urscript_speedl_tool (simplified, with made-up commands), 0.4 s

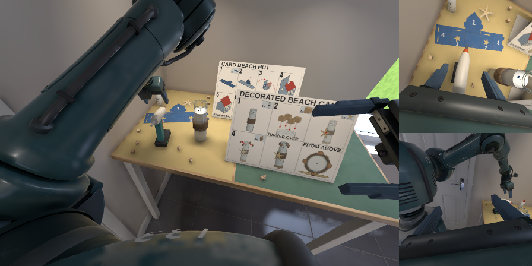R 194 167 153, -98 16 11, 6 -29 96, 110. L -177 351 566, 8 89 44, 100 -5 -9, 74. Base. Camera 565, 0 69 73, 100 0 0

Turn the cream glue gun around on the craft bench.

right: speedl(in_tool([0.000, 0.000, 0.000, 0.00, 0.00, 0.00]), a=5)
right: rq_move(0)
left: speedl(in_tool([-0.015, 0.000, 0.037, 0.08, -0.04, 0.02]), a=5)
left: rq_move(84)
set_base([0.000, 0.000, 0.000])
